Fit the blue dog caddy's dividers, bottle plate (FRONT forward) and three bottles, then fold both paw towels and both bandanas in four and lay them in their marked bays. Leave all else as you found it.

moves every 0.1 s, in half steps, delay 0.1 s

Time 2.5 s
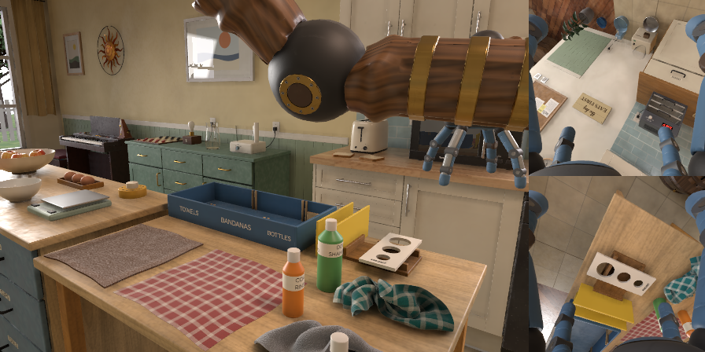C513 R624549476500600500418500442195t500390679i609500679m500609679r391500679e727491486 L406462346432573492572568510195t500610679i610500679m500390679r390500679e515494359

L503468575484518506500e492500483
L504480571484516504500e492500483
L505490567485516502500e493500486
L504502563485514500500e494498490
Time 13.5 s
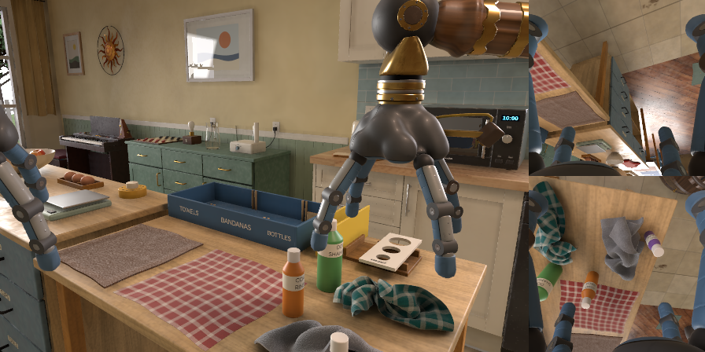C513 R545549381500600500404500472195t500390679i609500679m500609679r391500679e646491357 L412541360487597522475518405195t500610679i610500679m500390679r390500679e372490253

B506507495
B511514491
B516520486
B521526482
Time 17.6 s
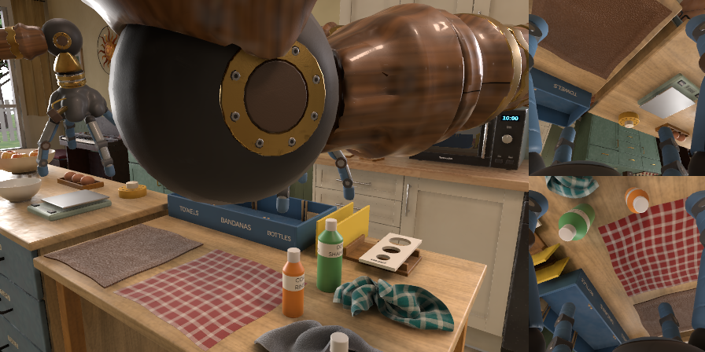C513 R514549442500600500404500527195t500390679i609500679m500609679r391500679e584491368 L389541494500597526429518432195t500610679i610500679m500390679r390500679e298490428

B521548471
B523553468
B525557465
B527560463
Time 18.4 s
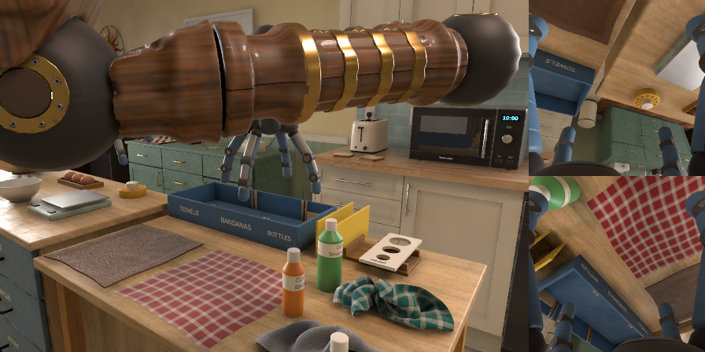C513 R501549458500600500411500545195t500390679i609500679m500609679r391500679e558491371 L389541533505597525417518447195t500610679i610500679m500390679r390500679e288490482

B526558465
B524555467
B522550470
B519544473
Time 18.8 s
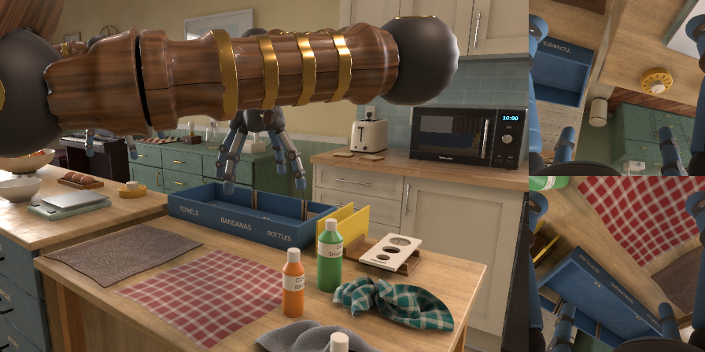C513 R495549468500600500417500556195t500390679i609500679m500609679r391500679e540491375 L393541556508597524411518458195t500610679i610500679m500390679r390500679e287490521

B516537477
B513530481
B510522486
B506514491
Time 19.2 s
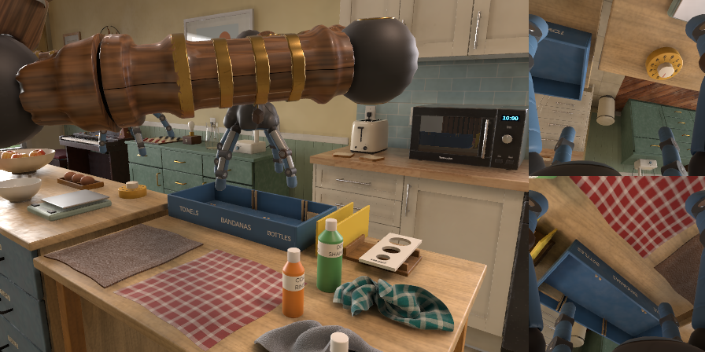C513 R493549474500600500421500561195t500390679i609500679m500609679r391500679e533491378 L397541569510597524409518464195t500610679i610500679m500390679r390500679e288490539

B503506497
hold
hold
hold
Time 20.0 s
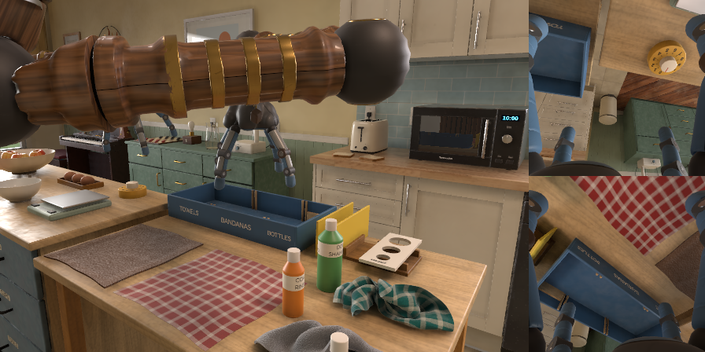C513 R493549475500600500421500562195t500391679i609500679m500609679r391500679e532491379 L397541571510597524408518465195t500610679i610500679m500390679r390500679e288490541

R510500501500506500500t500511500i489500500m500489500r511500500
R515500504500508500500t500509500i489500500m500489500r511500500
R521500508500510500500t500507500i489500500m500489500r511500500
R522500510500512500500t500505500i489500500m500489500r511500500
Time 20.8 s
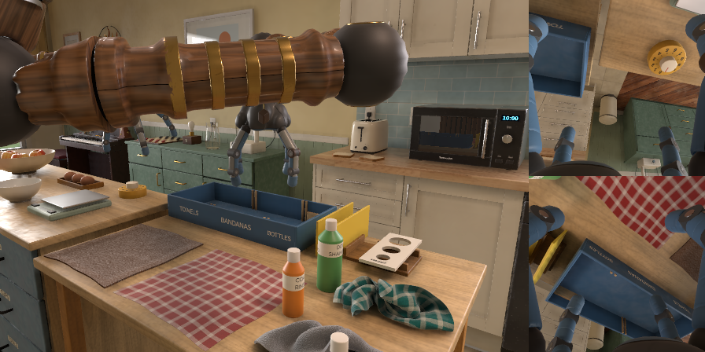C513 R500550479500600500429500571154t500410679i584500679m500584679r416500679e532492380 L398541571510597524408518465195t500610679i610500679m500390679r390500679e288490541

R523500508500512500500t500509500i489500500m500489500r511500500e498494508
R522500510501510498500t500509500i489500500m500489500r511500500
R522500510501510498500t500509500i488500500m500488500r512500500
R522500510500512500500t500509500i488500500m500488500r512500500
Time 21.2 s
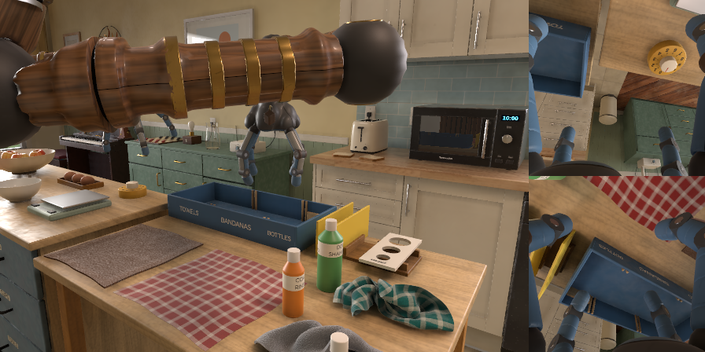C513 R506550482500600500436500577127t500422679i569500679m500569679r431500679e531491381 L398541570510597524408518465195t500610679i610500679m500390679r390500679e288490541

R522502510500512500500t500509500i488500500m500488500r512500500
R524502511502512499500t500511500i487500500m500487500r513500500
R525500509502510499500t500512500i487500500m500487500r513500500
R523500508500510500500t500512500i487500500m500487500r513500500
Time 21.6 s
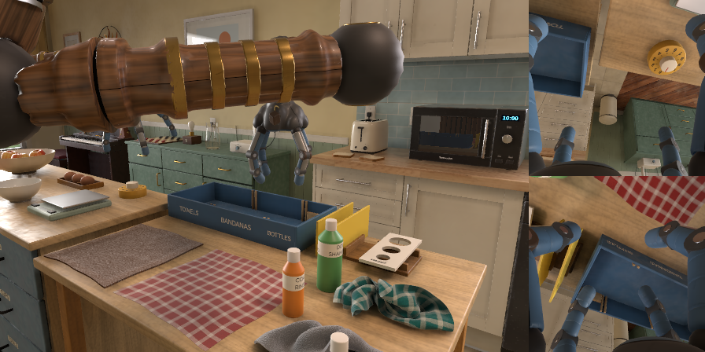C513 R512551485500600500444500583100t500434679i554500679m500554679r446500679e531491382 L398541571510597524408518465195t500610679i610500679m500390679r390500679e288490541

R522502510500512500500t500513500i487500500m500487500r513500500
R524502511500512500500t500513500i487500500m500487500r513500500
R524500511501510498500t500513499i487500499m500487499r513500499
R523500508501510498500t500513499i493500499m500493499r507500499e497494512
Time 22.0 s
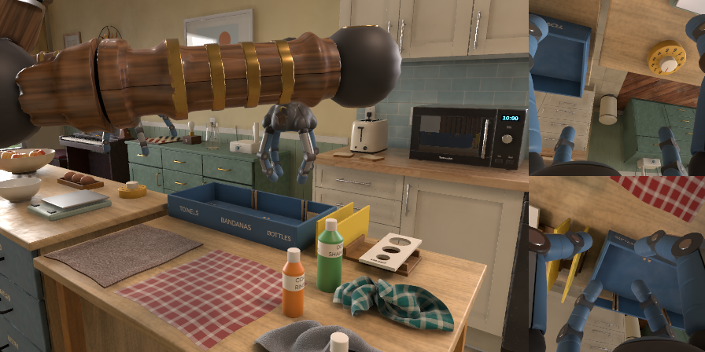C513 R517551487499600499451500587069t500451679i539500679m500539679r461500679e531492385 L398541570510597524408518465195t500610679i610500679m500390679r390500679e288490541

R523500508500512500500t500513500i494500500m500494500r506500500
R522500510502512501500t500512500i497500500m500497500r503500500
R522502510502512499500t500501499i495500498m500495498r505500498
R524500511501510498500t500509496i483500493m500483493r517500493
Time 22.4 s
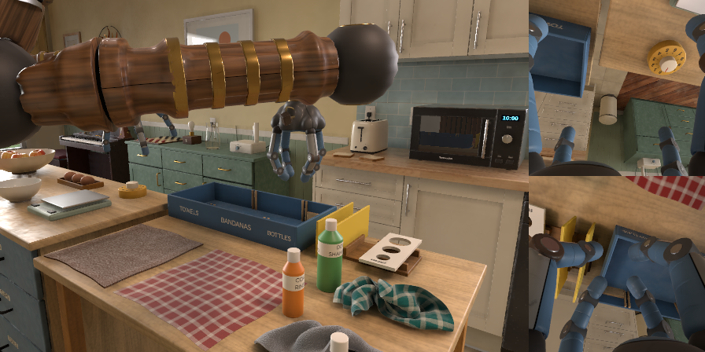C513 R522552490499600500459500591046t500466679i532500679m500532679r468500679e530491386 L397541570510597524408518465195t500610679i610500679m500390679r390500679e288490541

R524500511500510500500t500501499i498500499m500498499r502500499
R522500510500512500500t500509497i491500496m500491496r509500496
R522502510501512498500t500513495i486500492m500486492r514500492
R522502510501510498500t500515494i481500490m500481490r519500490
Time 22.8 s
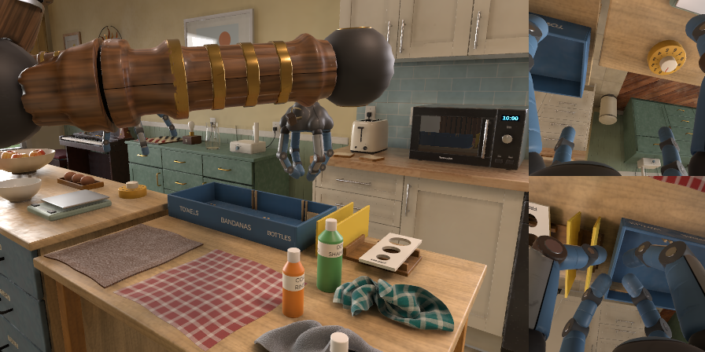C513 R527552492499600499466500594035t500470677i524500676m500524676r476500676e530492388 L398541570510597524408518465195t500610679i610500679m500390679r390500679e288490541

R523500508500510500500t500493504i512500506m500512506r488500506
R523500508502512501500t500488506e496496515
R523502508502512499500t500489506e496500514
R520504509501512498500t500497502e494502521
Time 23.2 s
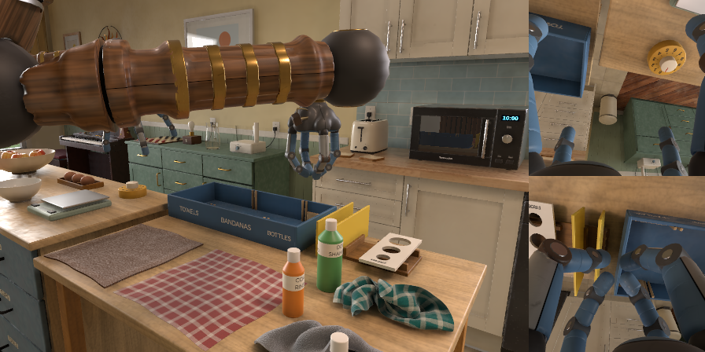C513 R533553495500600500475500597037t500470678i527500678m500527678r473500678e529492391 L398541571510597524408518465195t500610679i610500679m500390679r390500679e288490541

R520506509500510500500
R520506509500510500500
R519508507501512498500
R519508505501510498500
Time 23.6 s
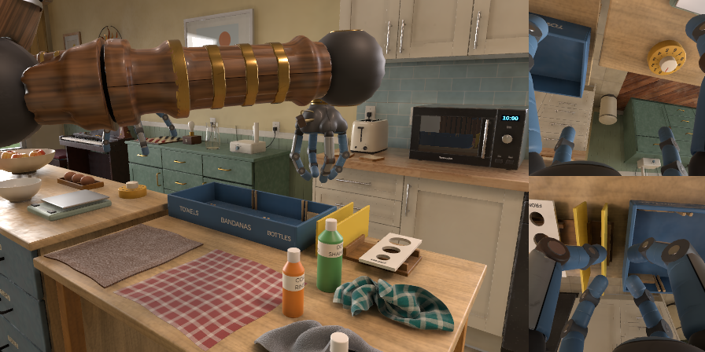C513 R537555498500600499483501599042t500469679i531500679m500531679r469500679e528492394 L397541571510597524408518465195t500610679i610500679m500390679r390500679e288490541

R519512507500506500500
R519516507
R519518507
R519518507502500499500
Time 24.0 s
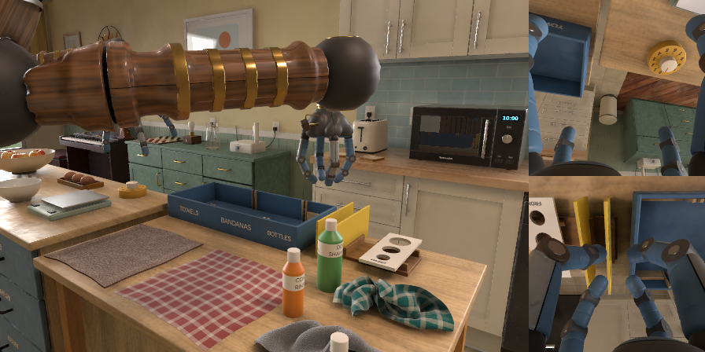C513 R542558500499600499487501599042t500469679i531500679m500531679r469500679e527495397 L397541570510597524408518465195t500610679i610500679m500390679r390500679e288490541

R517522507
R514524504
R514524504
R513522506
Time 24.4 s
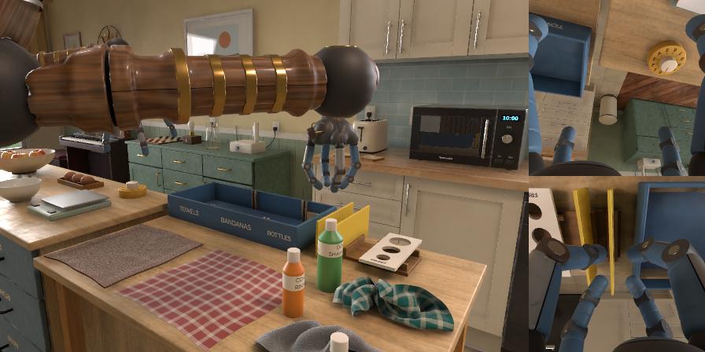C513 R546563502500600500487500599042t500469679i531500679m500531679r469500679e527498399 L397541570510597524408518465195t500610679i610500679m500390679r390500679e288490541

R513522506e493510519
R512524503e495510519
R512522503e493512517
R510518503
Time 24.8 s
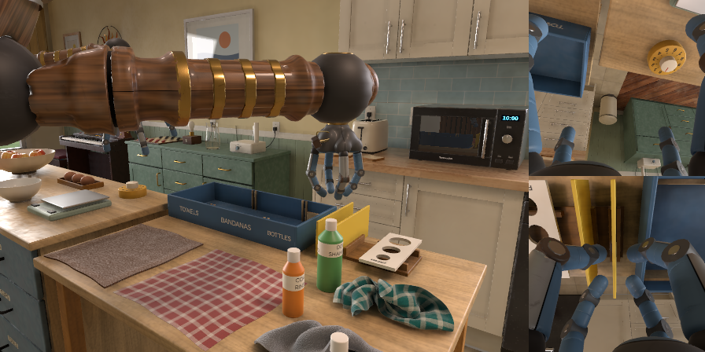C513 R549569503500600500487500599042t500469679i531500679m500531679r469500679e526500401 L397541570510597524408518465195t500610679i610500679m500390679r390500679e288490541

R506510502
R504506499
hold
hold
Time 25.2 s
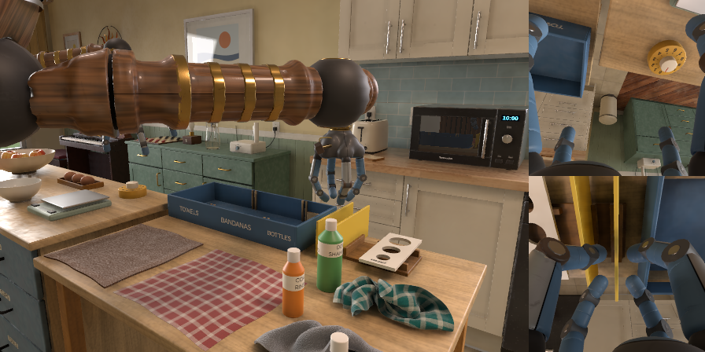C513 R550571504500600500487500599042t500469679i531500679m500531679r469500679e526501402 L398541570510597524408518465195t500610679i610500679m500390679r390500679e288490541

R499498498
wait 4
R499496496
hold
R499498496
hold
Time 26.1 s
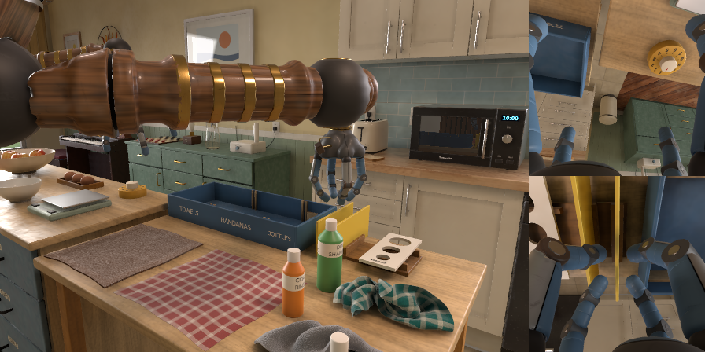C513 R550571504500600500487500599042t500469679i531500679m500531679r469500679e526501401 L397541570510597524408518465195t500610679i610500679m500390679r390500679e288490541

hold
R499502498t500503500i497500500m500497500r503500500
R499508498t500503498i496500498m500496498r504500498
R499518498t500511495i484500493m500484493r516500493
R499526496t500501500i499500500m500499500r501500500
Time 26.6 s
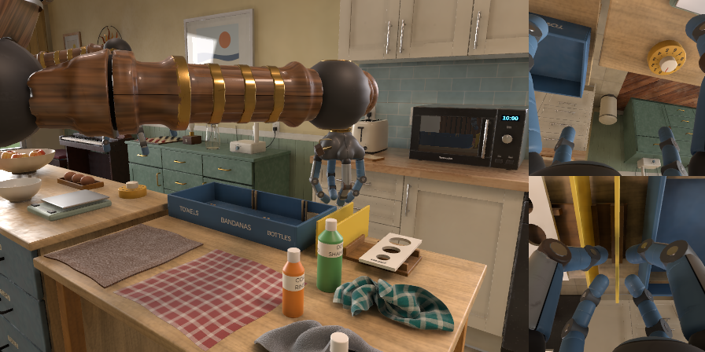C513 R550573504500600500487500599032t500474677i525500677m500525677r475500677e526502401 L397541570510597524408518465195t500610679i610500679m500390679r390500679e288490541

R499534496t500507497i489500495m500489495r511500495
R501536498t500496503i505500504m500505504r495500504
R501534498t500501500i497500499m500497499r503500499e494516513
R499528498t500508496i488500494m500488494r512500494
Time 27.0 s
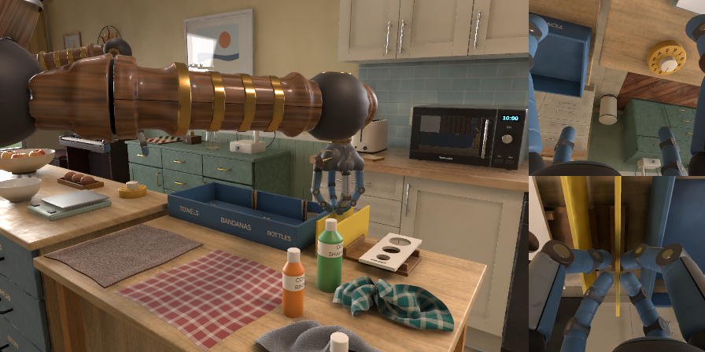C513 R550580504500600500487500599026t500476677i521500676m500521676r479500676e526506401 L398541570510597524408518465195t500610679i610500679m500390679r390500679e288490541

R499520498t500500501i500500501m500500501r501500500
R499512498t500497503i507500504m500507504r493500504
Ri512500506m499512506r488501506
R499500498i507500503r492501504
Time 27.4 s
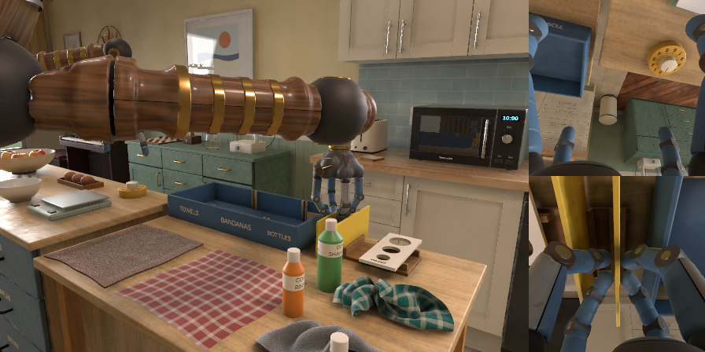C513 R550584504500600500487500599026t500476678i522500678m500522678r478500677e526508401 L397541570510597524408518465195t500610679i610500679m500390679r390500679e288490541

Rt500499500m500502501r497500501
hold
hold
Rt500505500i495500500m500495500r506500500
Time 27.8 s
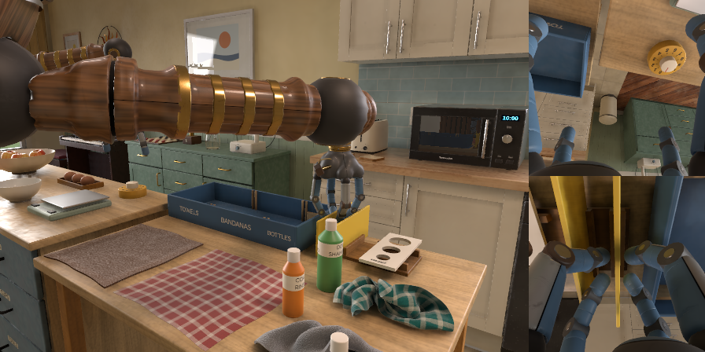C513 R550585504500600500487500599032t500474679i526500679m500526679r474500679e526508401 L397541570510597524408518465195t500610679i610500679m500390679r390500679e288490541

Ri494500500m500494500
Rt500505500i494500499m500494499r506500499
Rt500505500i493500499m500493499r507500499
Rt500505500i494500500m500494500r506500500
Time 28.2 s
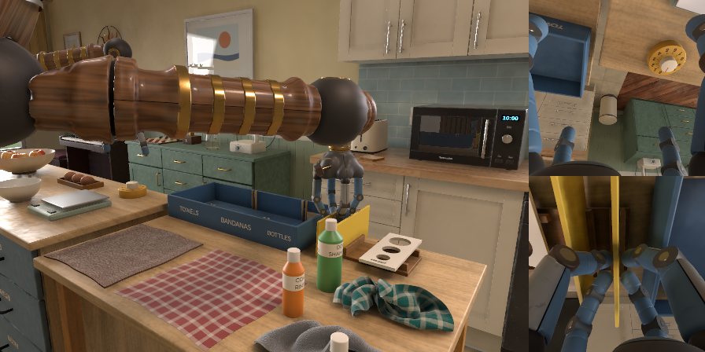C513 R550585504500600500487500599020t500480679i520500679m500519679r480500679e526508401 L397541570510597524408518465195t500610679i610500679m500390679r390500679e288490541

Rt500505500i495500500m500495500r505500500
Rt500505500i494500500m500494500r505500500
Rt500500499i499500499m500500499
Rt500508495i487500492m500487492r513500493
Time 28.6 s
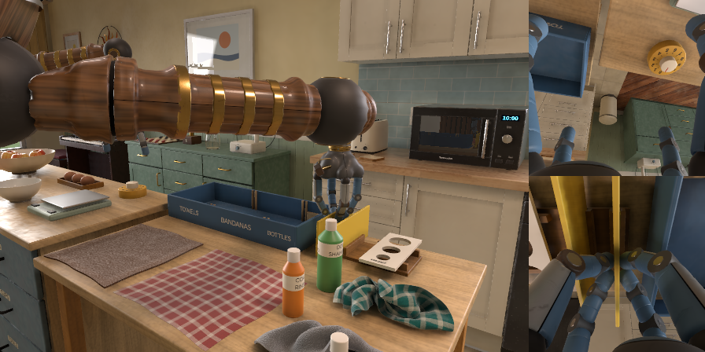C513 R550584504500600500487500599012t500484680i516501680m501516680r485500680e526508401 L397541570510597524408518465195t500610679i610500679m500390679r390500679e288490541

Rt500518488i474499482m499473482r526501482
Rt500526482i464499472m498463472r536501471
Ri466497474m498466474r533503474
Rt500523484m497467475r531504476
Ri467496475
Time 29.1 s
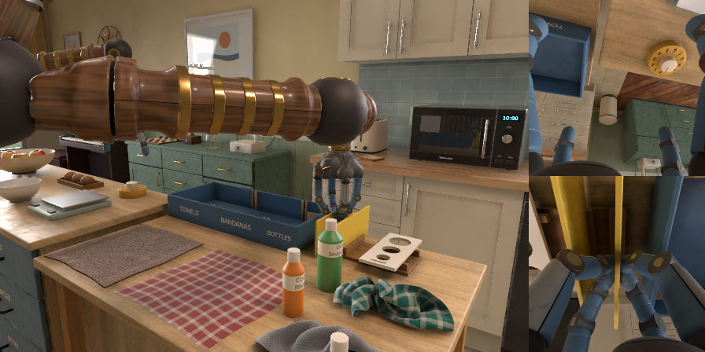C513 R550585504500600500487500599005t500487677i512502677m502512677r489498677e526508401 L397541570510597524408518465195t500610679i610500679m500390679r390500679e288490541

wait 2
R499494496
R499488496i467495475r531506476
R499478498
R499468498
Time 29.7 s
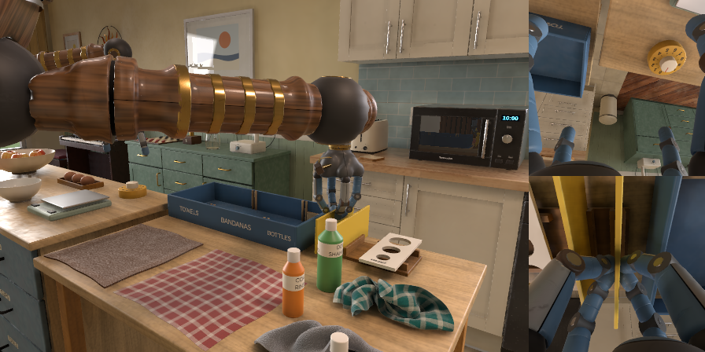C513 R550582504500600500487500599005t500487677i512502677m502512677r489498677e526507401 L398541570510597524408518465195t500610679i610500679m500390679r390500679e288490541

R501460498
R501456498i467494475m496467475r531507476
R499454498e497474512
R499456498
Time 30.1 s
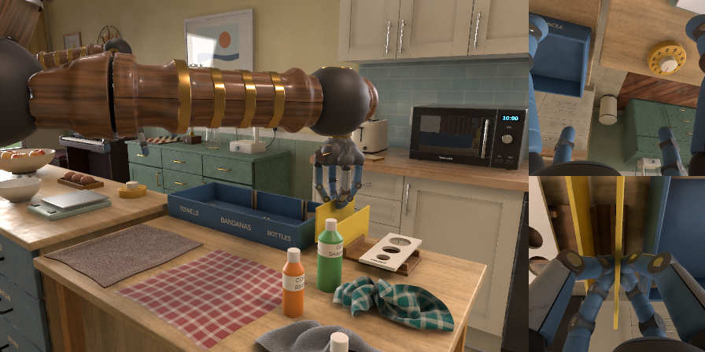C513 R550575504500600500487500599005t500487677i512502677m502512677r489498677e526504401 L398541570510597524408518465195t500610679i610500679m500390679r390500679e288490541

R499456498i467493475r531508476
R498454499
R491458504
R480462513t501523484i467492475m495467475
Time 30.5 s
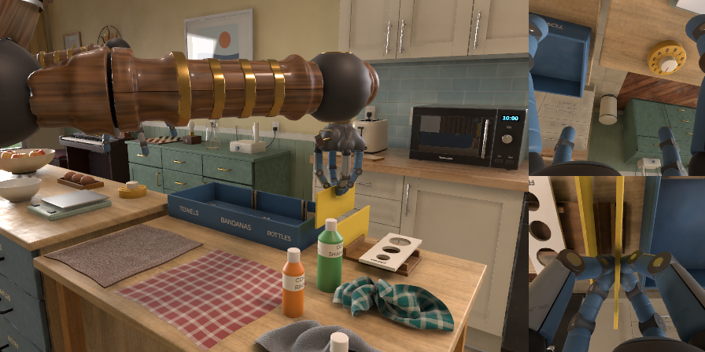C513 R549564504500600500487500599005t500487677i512502677m502512677r489498677e526498402 L398541570510597524408518465195t500610679i610500679m500390679r390500679e288490541

R462474527e485484533
R445490537
R439498542t501523484i467491475r531509476
R439500544
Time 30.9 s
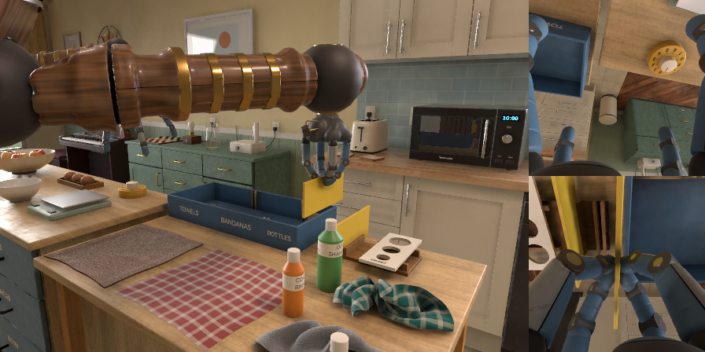C513 R539561512500600500487500599005t500487677i512502677m502512677r489498677e523496408 L397541571510597524408518465195t500610679i610500679m500390679r390500679e288490541

R439500542
R439500542t501523484i467490475r531510476e474498553
R441498542
R439498542
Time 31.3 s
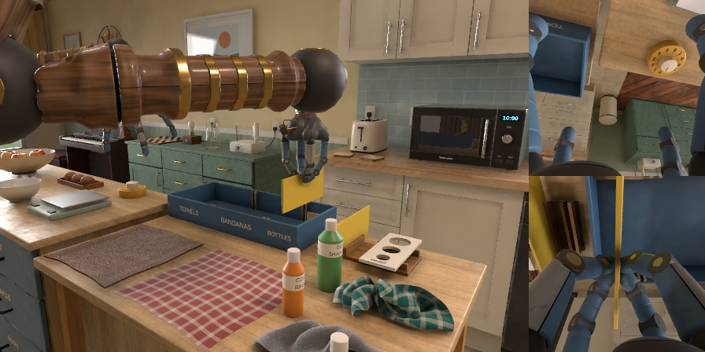C513 R526561522500600500487500599005t500487677i512502677m502512677r489498677e518495418 L397541571510597524408518465195t500610679i610500679m500390679r390500679e288489541

R439500542
R441498542t501523484i467489475m494467475r531511476e465500555
R441498542t501523484e463498554
R439498542t501523484i467488475r531512476e460504556
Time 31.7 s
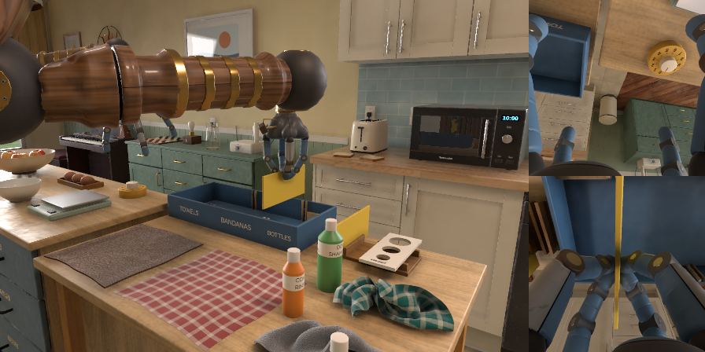C513 R513562532500600500487500599005t500487677i512502677m502512677r489498677e512495428 L397541571510597524408518465195t500610679i610500679m500390679r390500679e288489541

R439498542t501523484e457502553
R442500540t501523484e457504553
R441496542t501523484e452500556
R439496542t501523484i467487474r531513476
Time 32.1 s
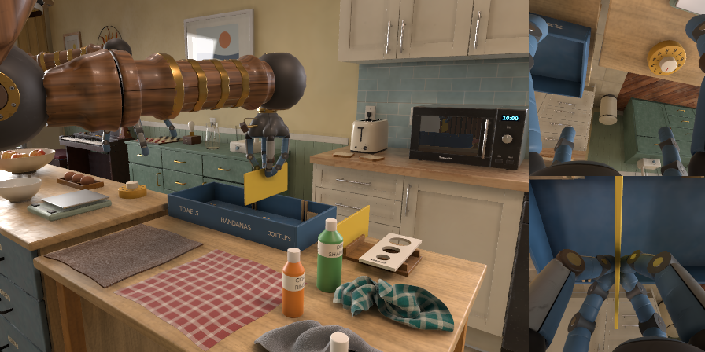C513 R499561543500600500487500599005t500487677i512502677m502512677r489498677e503495438 L397541571510597524408518465195t500610679i610500679m500390679r390500679e288490541

R440502540t502523484
R441496542t502523484m493467475
R442500540t502523484
R442498540t502523484e436498553
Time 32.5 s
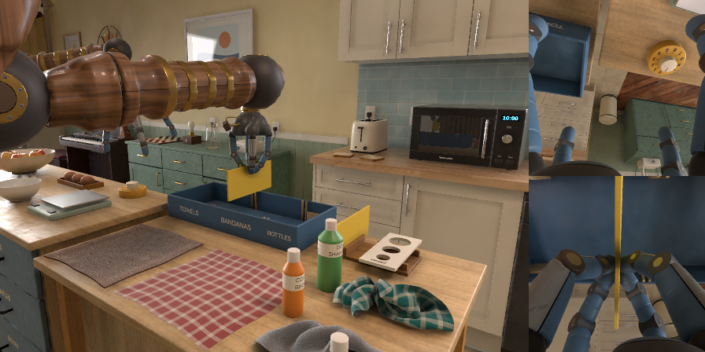C513 R486562553500600500487500599005t500487677i512502677m502512677r489498677e492496448 L397541571510597524408518465195t500610679i610500679m500390679r390500679e288490541

R447498536t502523484i467486474r530514476
R455498529t502523484
R468500518t502523484
R480498511t502523484
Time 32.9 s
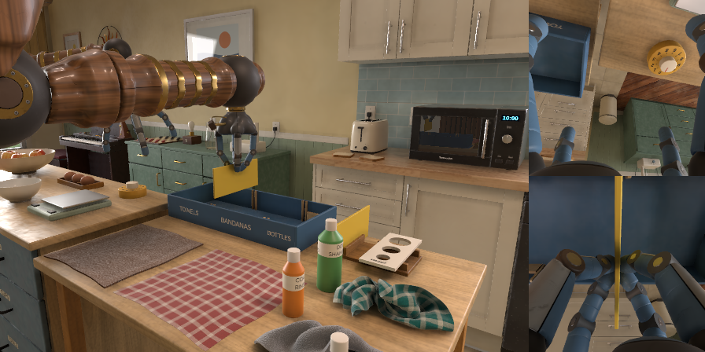C513 R477562560500600500487500599005t500487677i512502677m502512677r489498677e484495454 L397541571510597524408518465195t500610679i610500679m500390679r390500679e288490541

R493498502t502523484i467485474r530515476
Rt502523484m492467475
Rt502523484
R499496496t502523484
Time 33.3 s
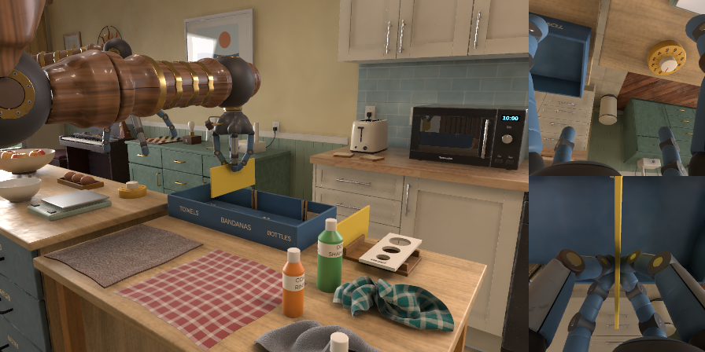C513 R476562561500600500487500599005t500487677i512501677m502512677r489498677e482496456 L397541571510597524408518465195t500610679i610500679m500390679r390500679e288490541

Rt502523484i467484474r530516476
Rt502523484
Rt502523484
Rt502523484
Rt502523484
R502498494t502523484i467483474r530517476
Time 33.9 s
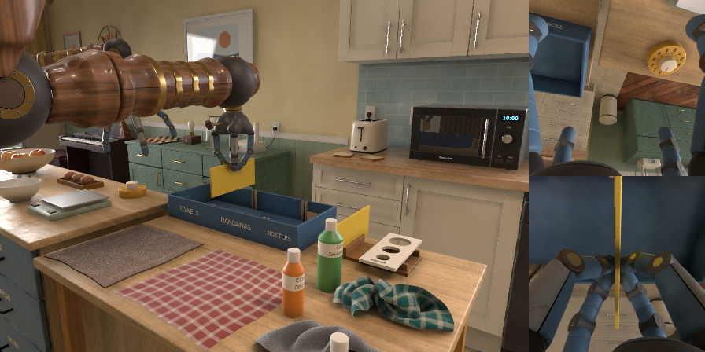C513 R475562561500600500487500599005t500487677i512501677m502512677r489498677e482496456 L397541571510597524408518465195t500610679i610500679m500390679r390500679e288490541

Rt502523484m491467475
Rt502523484
Rt502523484
Rt502523484
Rt502523484i467482473
R499500496t503523484
R499506496t503523484r530518475
R499512496t503523484
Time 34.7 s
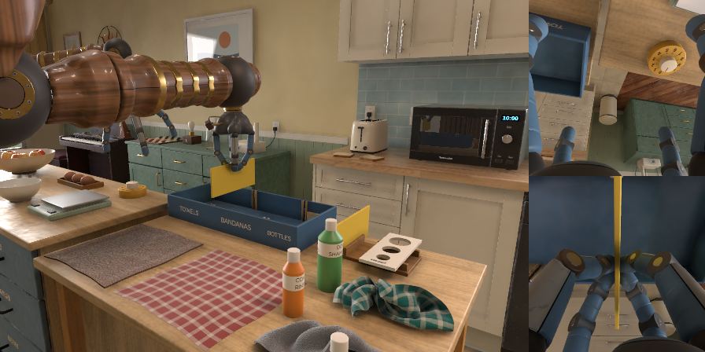C513 R475563561500600500487500599005t500487677i512501677m502512677r489498677e482496456 L397541571510597524408518465195t500610679i610500679m500390679r390500679e288490541

R501514496t503523484
R501518496t503523484m490467474
R499518496t503523484
R499516496t503523484r530519475
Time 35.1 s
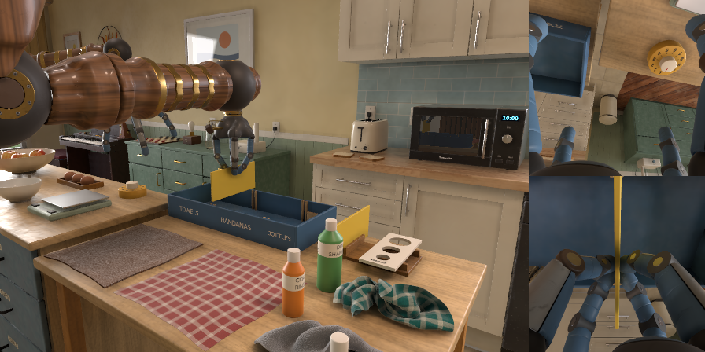C513 R475567561500600500487500599005t500487677i512501677m502512677r489498677e482499456 L397541571510597524408518465195t500610679i610500679m500390679r390500679e288490541

R501510496t503523484
R502506494t503523484
R499502496t503523484
R499500496t503523484
